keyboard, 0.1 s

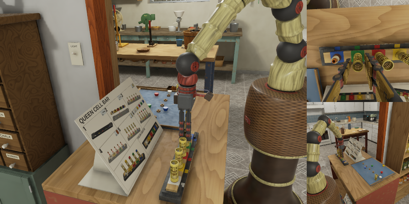R 111 498 788, 0 100 0, -31 0 -95, 34. Base. Camera 595, -2 42 91, 100 4 0

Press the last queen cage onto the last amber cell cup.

-
